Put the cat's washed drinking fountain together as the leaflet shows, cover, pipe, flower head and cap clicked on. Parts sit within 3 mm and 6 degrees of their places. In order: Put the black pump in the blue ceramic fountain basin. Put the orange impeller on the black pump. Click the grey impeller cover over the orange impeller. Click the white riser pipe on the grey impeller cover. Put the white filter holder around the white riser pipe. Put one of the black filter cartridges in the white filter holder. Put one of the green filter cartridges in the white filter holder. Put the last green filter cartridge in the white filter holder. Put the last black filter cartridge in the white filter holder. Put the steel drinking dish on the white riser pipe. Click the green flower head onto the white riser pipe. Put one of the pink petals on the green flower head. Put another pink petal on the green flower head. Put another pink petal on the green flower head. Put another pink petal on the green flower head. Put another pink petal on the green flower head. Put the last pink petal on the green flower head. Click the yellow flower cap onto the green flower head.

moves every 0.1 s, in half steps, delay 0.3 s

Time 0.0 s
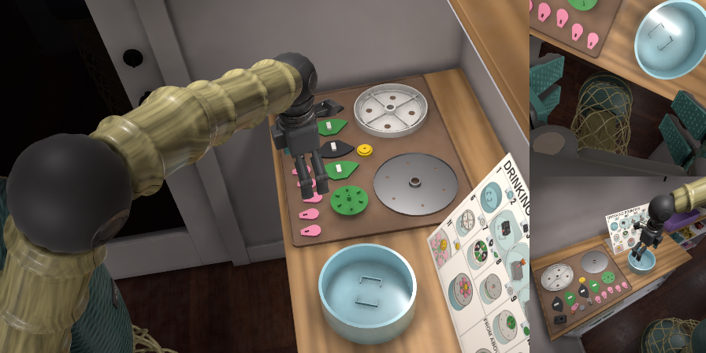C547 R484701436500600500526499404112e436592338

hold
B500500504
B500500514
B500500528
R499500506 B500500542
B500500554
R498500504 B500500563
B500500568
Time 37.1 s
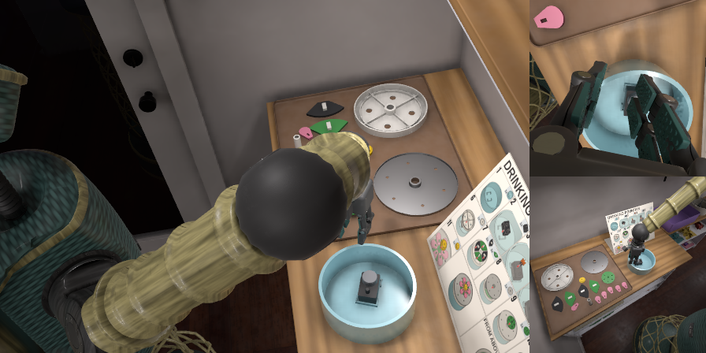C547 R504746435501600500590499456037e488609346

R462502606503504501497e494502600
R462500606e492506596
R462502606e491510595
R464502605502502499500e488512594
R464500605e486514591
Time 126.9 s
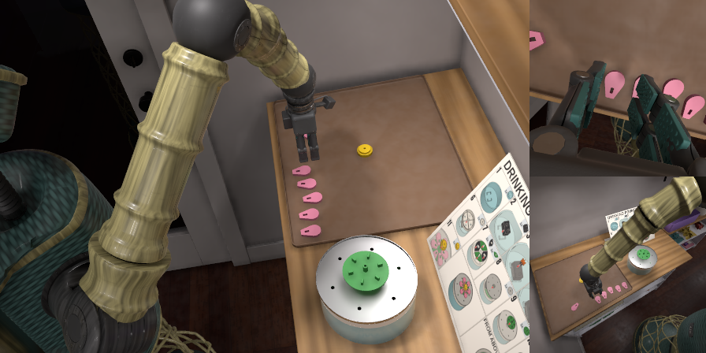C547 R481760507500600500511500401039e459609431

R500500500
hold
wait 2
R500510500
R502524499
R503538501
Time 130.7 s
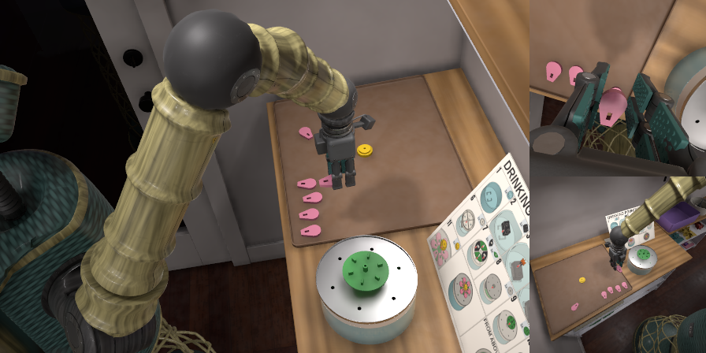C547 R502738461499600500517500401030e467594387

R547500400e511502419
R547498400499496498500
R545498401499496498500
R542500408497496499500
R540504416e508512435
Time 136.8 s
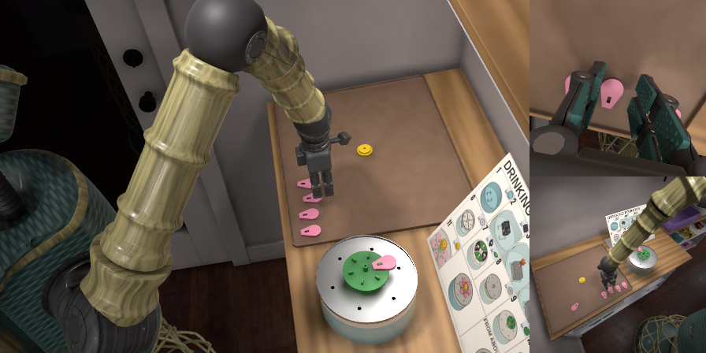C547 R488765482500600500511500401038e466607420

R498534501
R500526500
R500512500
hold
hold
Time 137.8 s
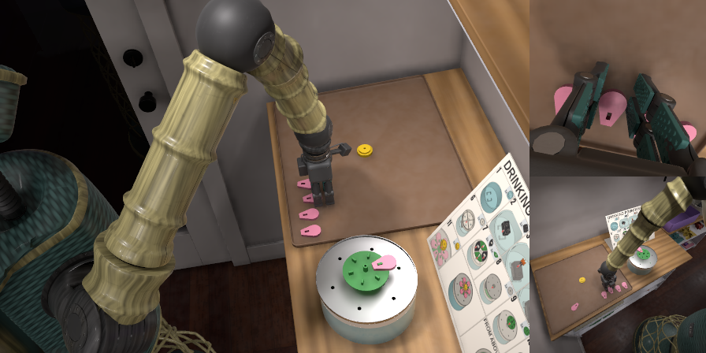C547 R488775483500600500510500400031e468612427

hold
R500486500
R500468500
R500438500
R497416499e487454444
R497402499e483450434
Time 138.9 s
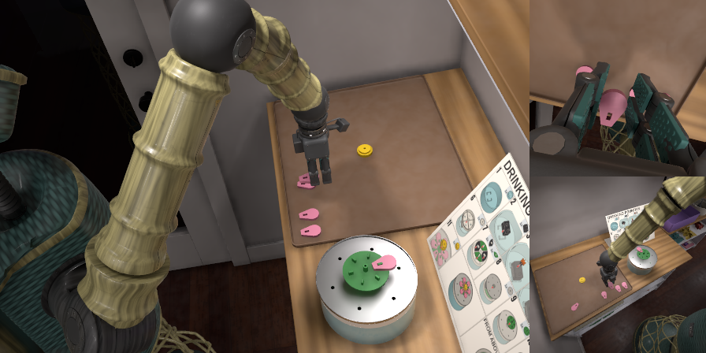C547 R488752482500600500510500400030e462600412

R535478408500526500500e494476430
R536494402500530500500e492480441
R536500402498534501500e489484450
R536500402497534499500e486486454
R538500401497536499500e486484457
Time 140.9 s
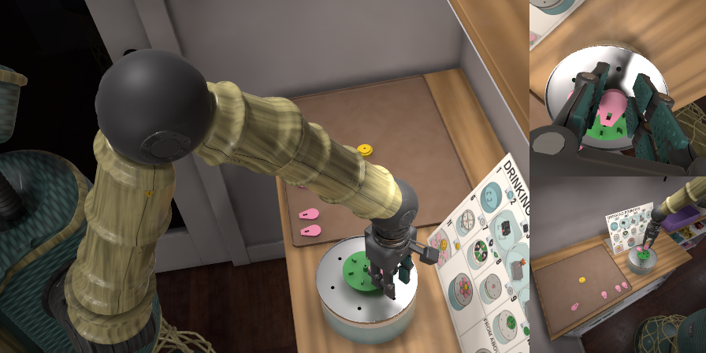C547 R520739396500600500427500432030e456586359

hold
R499504503500498500500
R499508503
R498510501501498497500
R498508501
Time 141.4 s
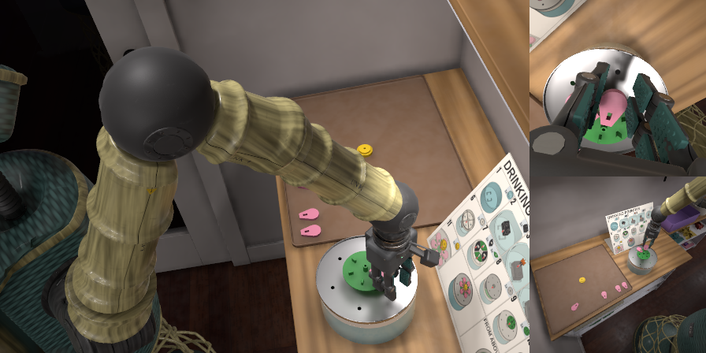C547 R520740395500600500427500432030e457586360

R498506501500500500500
R500506500
hold
R500502500
hold
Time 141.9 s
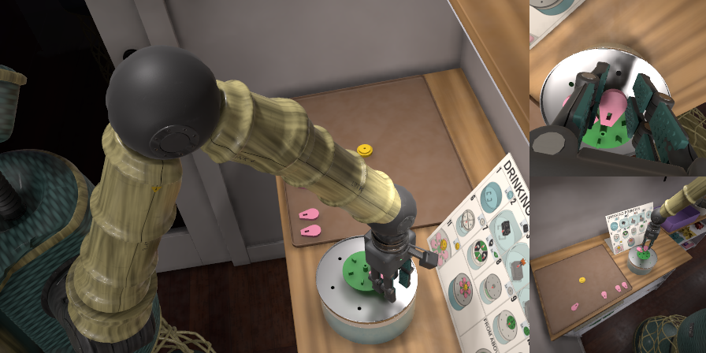C547 R520742395501600500427501431030e458586361

hold
R498506501
R498512501500500500510
R500508500500500500507
R500502500
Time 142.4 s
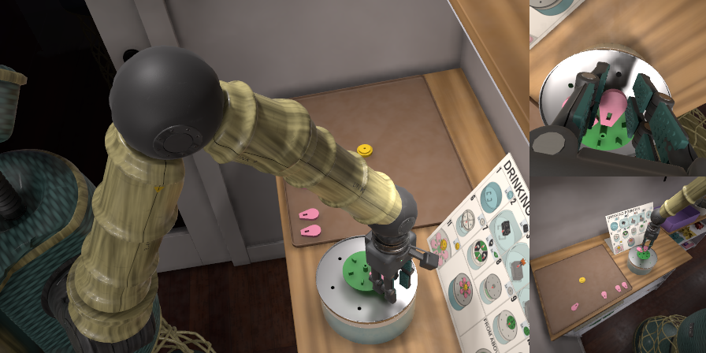C547 R520743395501600500427501431030e459587361

hold
hold
hold
R498484504
R495468511e477488487
R485458536500496500500
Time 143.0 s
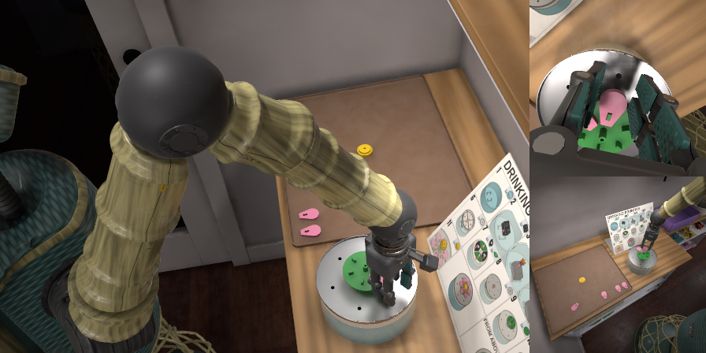C547 R520744395501600500427501431038e460587362

R475458564500490500500
R467472589500484500500
R462488602500480500500e491496544
R461498605500476500500e500502548
R463500604501474502500e503506548
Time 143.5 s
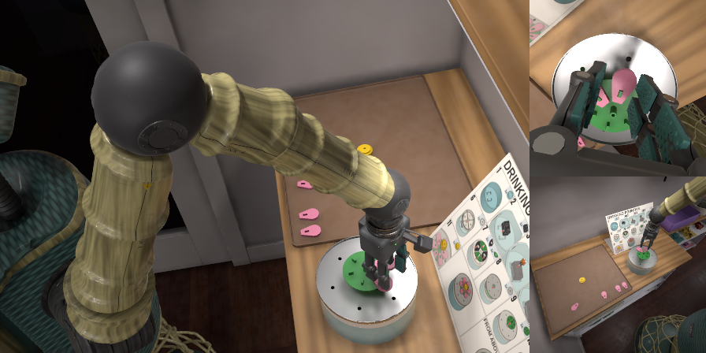C547 R517737403501600500430501429038e454584363

R461500605501474502500e505508547
R461500607501472502500e506508546
R461500607503470501500e508510548
R462500606503470501500e509512547
R461500605501472502500e509514549
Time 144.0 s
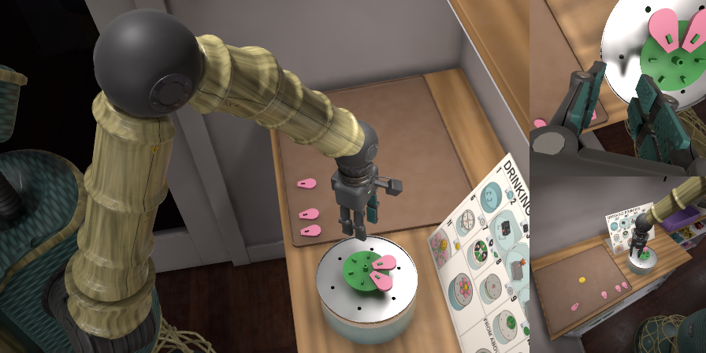C547 R507735431501600499447500415038e452584377

R461500605501472502500e510516551
R461500607503472501500e508518552
R462502606503474501500e507520555
R462502606500476500500e505522559
R463506604500478500500
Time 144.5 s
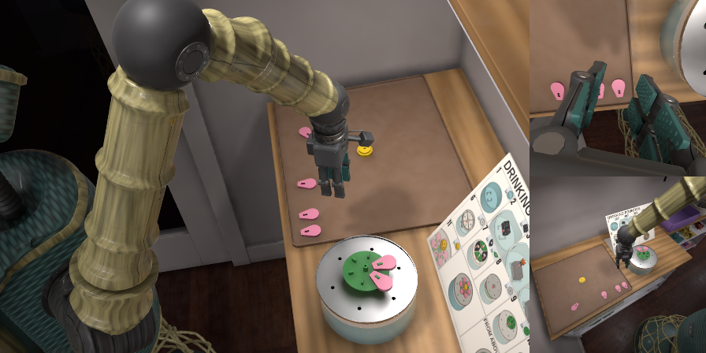C547 R496735460500600499472499404038e453588392

R467524591503482501500
R474542573503486501500
R483564547
R492582527
R498590511e526544554
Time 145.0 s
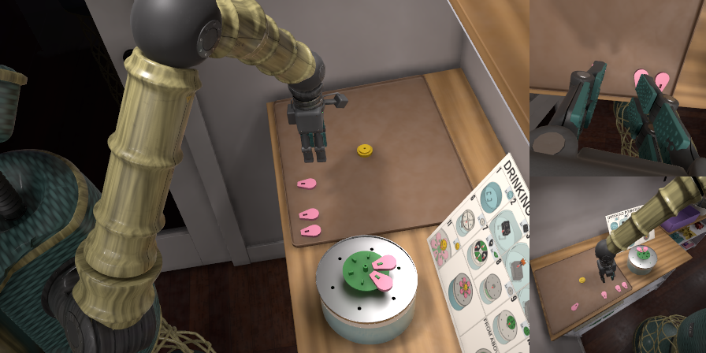C547 R486737487500600499493499400038e454594410

R501586502e528544546
R501568497
R499544498
R497520499
hold
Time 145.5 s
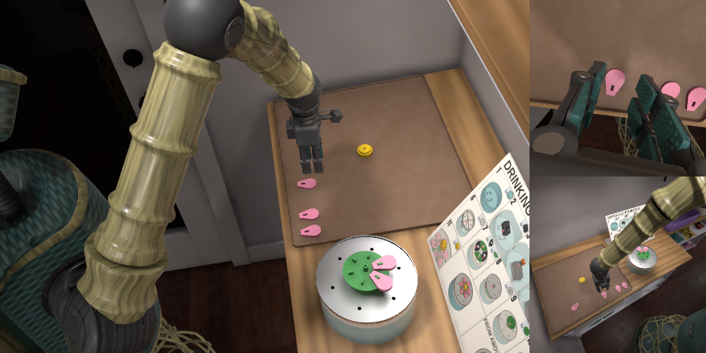C547 R484758494500600500496500400038e459605426

hold
hold
hold
R503510501
R503522501
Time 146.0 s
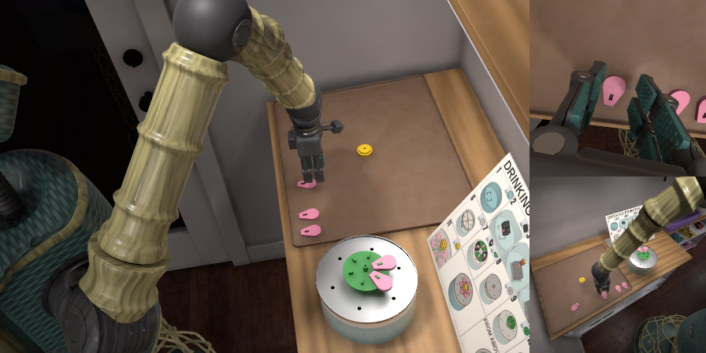C547 R484765494500600500496500400038e460608429

R503534501
R503540501
R503538501
R501528502
R499514498
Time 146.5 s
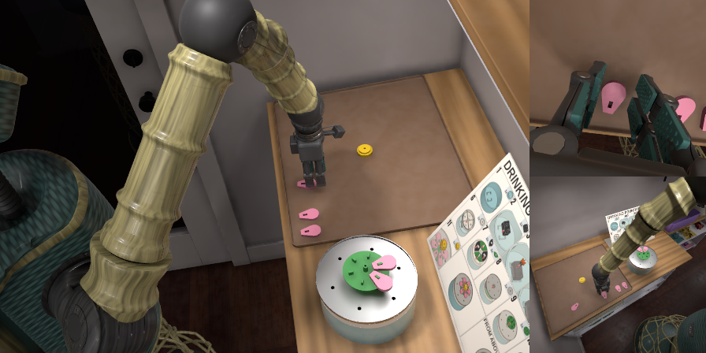C547 R484770494500600500496500400038e461611432

hold
hold
R500500500500500500462
hold
hold
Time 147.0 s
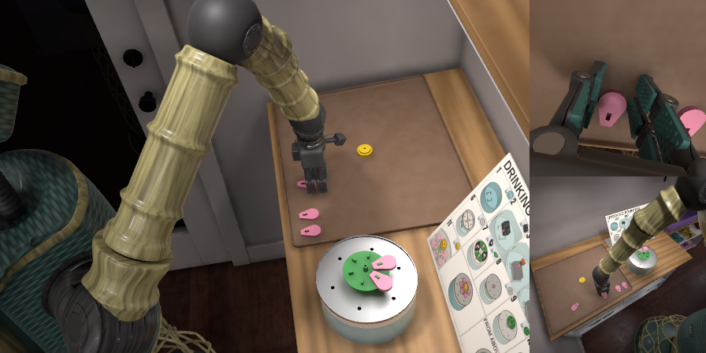C547 R485775494500600500496500400038e462615435

R498498501
hold
hold
R500500500
hold
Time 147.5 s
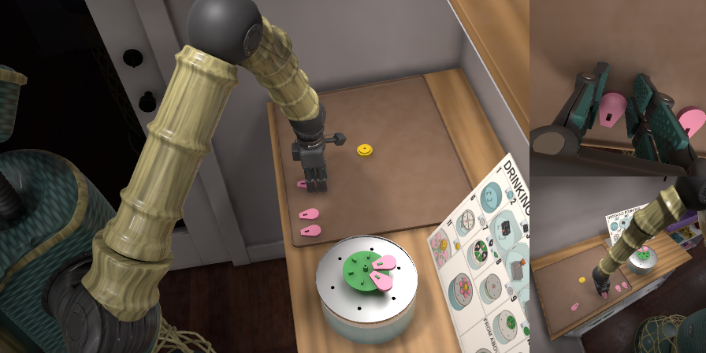C547 R485775494500600500496500400030e462615435

hold
R500486500
R500468500
R500438500e495466460
R499416498e489454447
R500402500
R501398497
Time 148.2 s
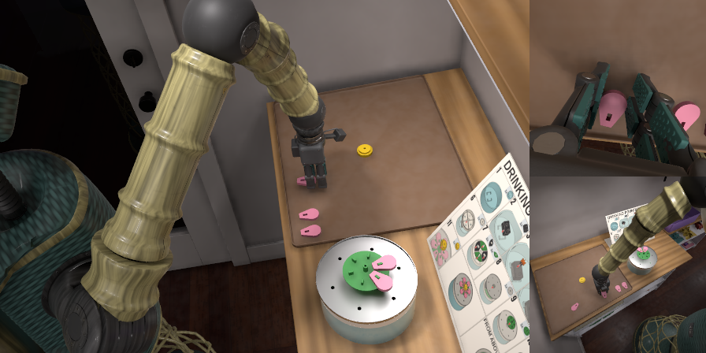C547 R485770494500600500496500400030e461613434

R507402481498496501500
R516412458498488501500
R527440432500472500500e524470402
R536470414500458500500
R542490403500448500500
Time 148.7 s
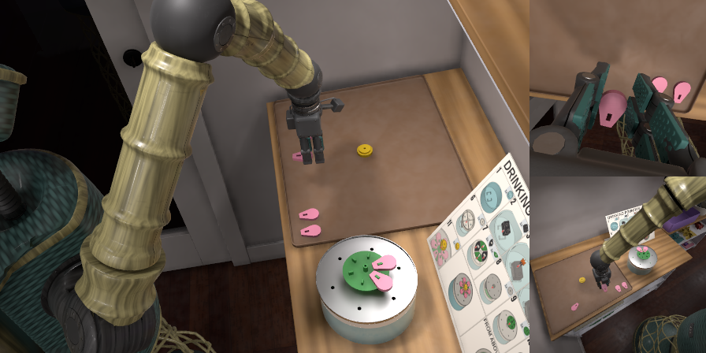C547 R486744491500600500498500400030e456599418

R540498401498442501500
R539500403497438499500
R538500401499436498500e554516383
R539500400499434498500e554522375
R540500401499436498500e547528375
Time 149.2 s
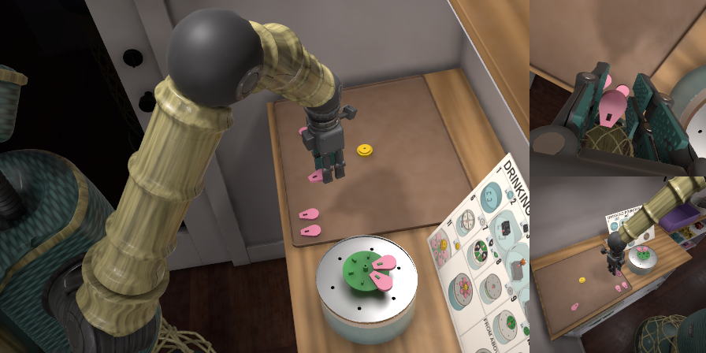C547 R496738467500600501542501409030e467595389

R539500403499440498500
R538500405499442498500
R538502408497450499500
R534506418497460499500e516536401
R524510441499476498500
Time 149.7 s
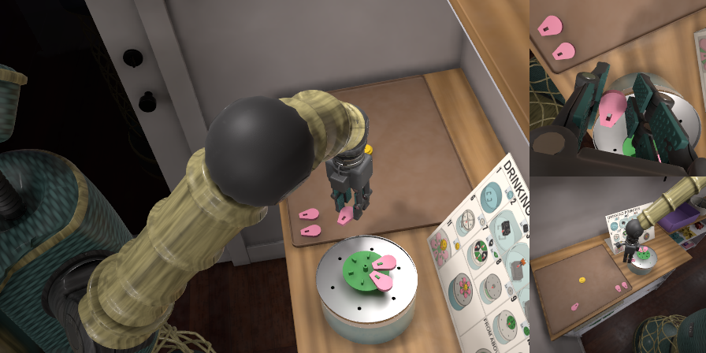C547 R506738440500600501586500448030e480601355

R514510467
R504506488497498499500
hold
hold
R502500499
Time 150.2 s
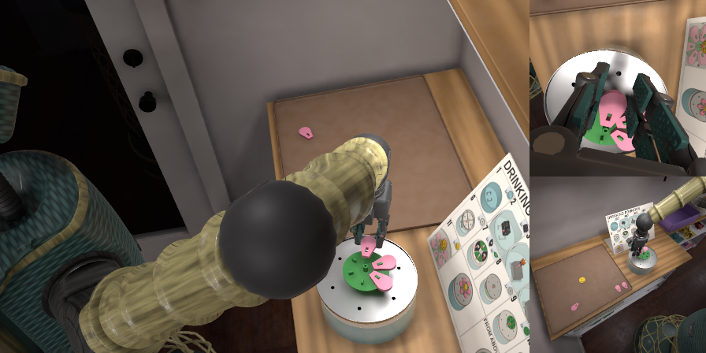C547 R513740424500600501596500471030e484609333

hold
hold
R501502502
R504506499502500499500
R504508499
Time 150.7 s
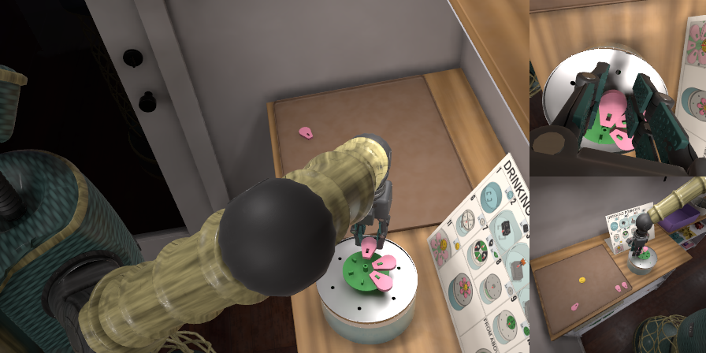C547 R513740424500600500596500471030e484609333

R500508500
R498508501
R498508501
hold
hold
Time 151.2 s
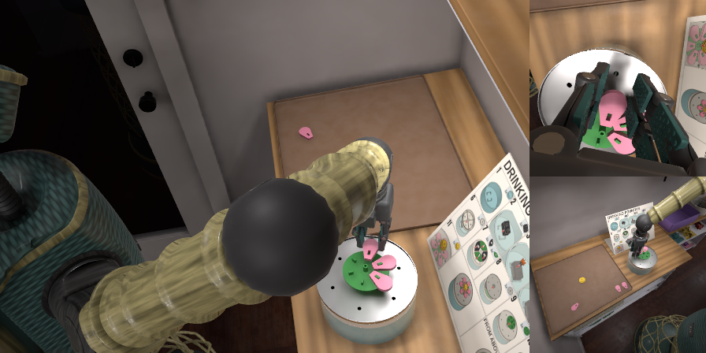C547 R514742424501600501596499471030e485609333

hold
R498506501
R498510501500500500510
R500508500500500500507
hold
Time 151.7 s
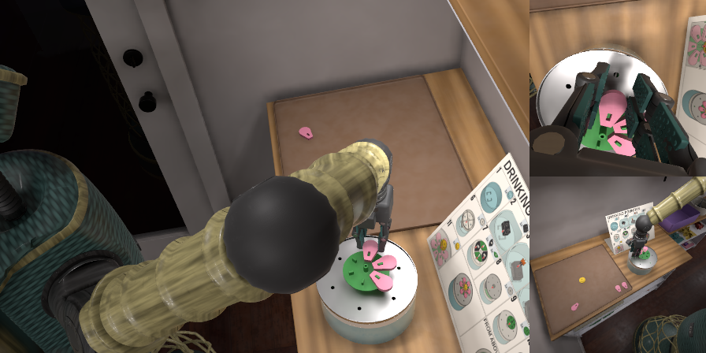C547 R514743424501600501596499471030e485610334

hold
hold
hold
R497486507
R494474516e496496498
R485470546500496500500
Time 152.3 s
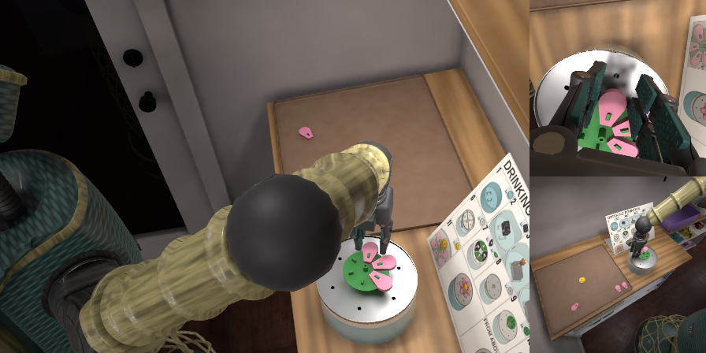C547 R514744424501600501596499471038e486610335

R476476573500490500500
R472486595498486501500
R467496603498484501500e517500587
R466500604500482500500e517506587
R466500601503480501500
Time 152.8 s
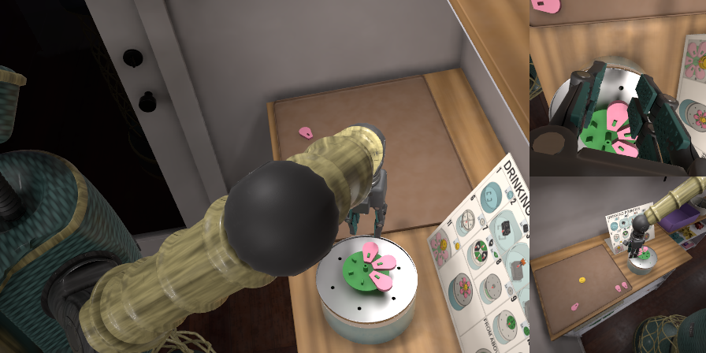C547 R511739433501600501597499475038e485608340

R467500603503478501500
R467500606500478500500
R467500606500476500500e511516589
R466500604501476502500e512522580
R467500603503476501500e508522581
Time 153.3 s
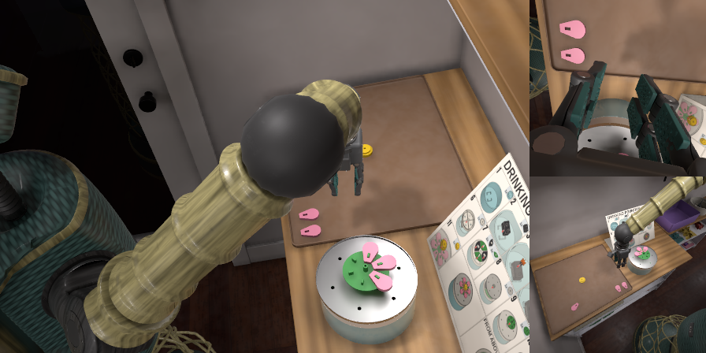C547 R502738461501600500600499492038e488608365

R467500603503476501500e503524584
R467500603500476500500e499526582
R467500606500476500500
R468500605503476501500
R467500603503476501500
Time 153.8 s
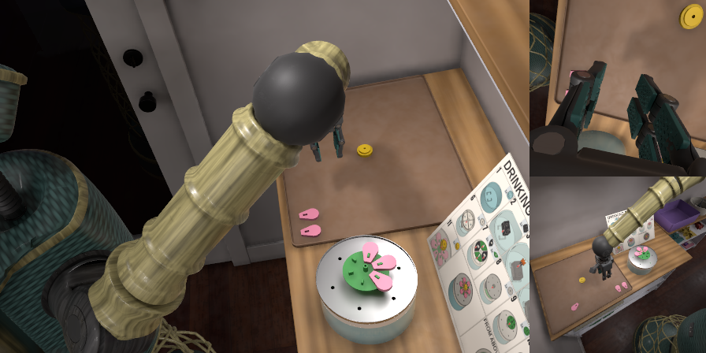C547 R493738489500600500599500514038e490613390

R467500603502478499500e490534583
R467500603502480499500e487536583
R467502603502482499500e482538581
R469504602500482500500
R473518590500486500500
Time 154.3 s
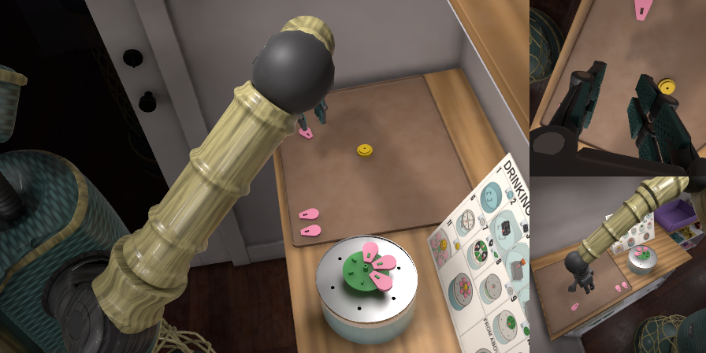C547 R484738518500600500593500536038e487621413

R477534575502488499500
R484554552
R490570533e501546542
R495582515
R501584504
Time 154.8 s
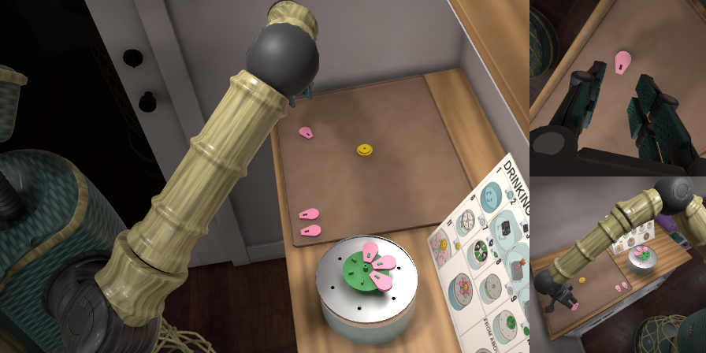C547 R477742543500600499587500550038e482633435

R502564499
R501542497
R500518500
R500506500
hold
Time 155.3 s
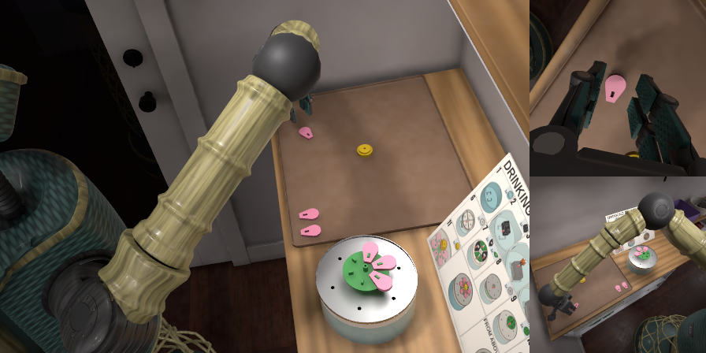C547 R475762548500600499586500550038e482644444

hold
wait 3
R501500497
hold
hold
hold
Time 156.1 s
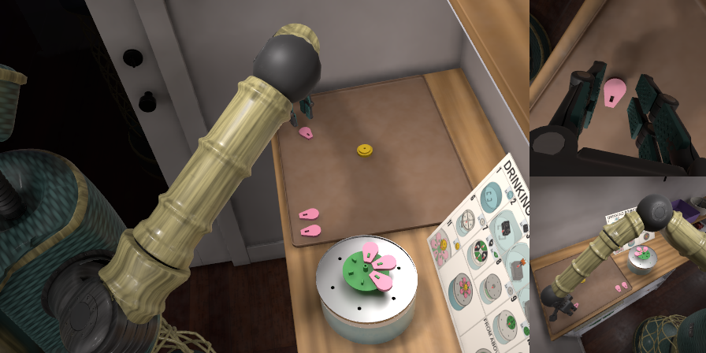C547 R475764548501600500586500550038e482645445

R501512502
R501524502
R501536502501500502500
R501540502e510528508
R501536502
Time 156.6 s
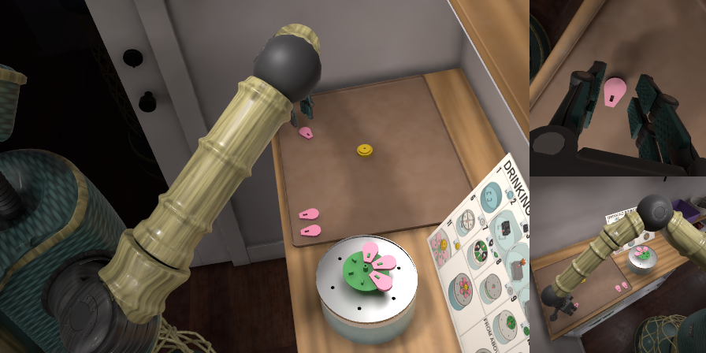C547 R476765548501600500586500550038e482645445

R500528500
R498514501
hold
hold
R502498499500500500462
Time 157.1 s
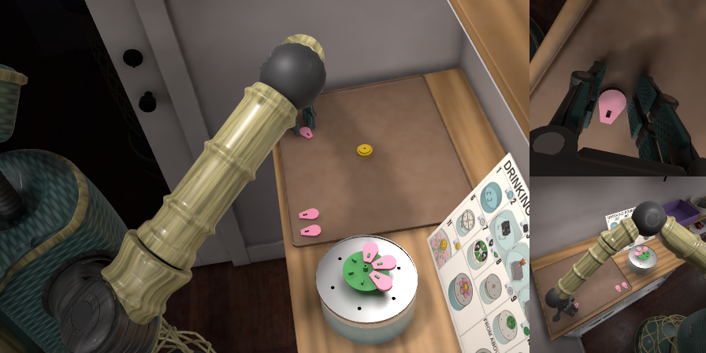C547 R476775548500600500586500550038e484651447

hold
hold
hold
hold
hold
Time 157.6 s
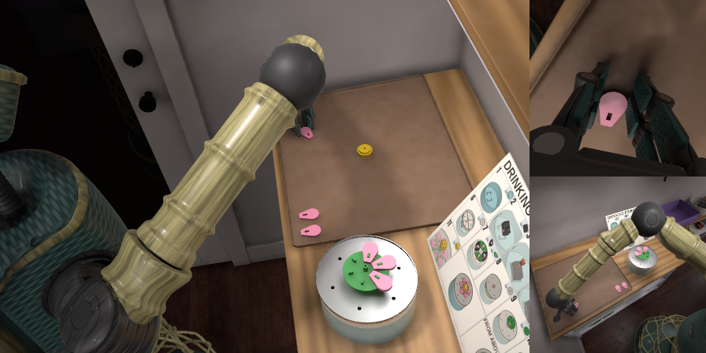C547 R476775548500600500586500550031e484651447

R499484498
R499466498
R498434501
R498410501e495456474
R499394498e496450469
R502392492e496448464
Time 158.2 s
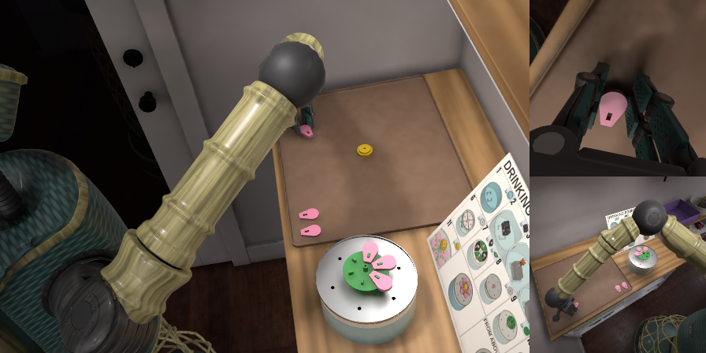C547 R476772548500600500586500550030e483649446

R505400471e500444452
R509420444498498501500e509444437
R514446419500496500500e520448422
R518474400500496500500e528456415
R518494390498496501500e530464411
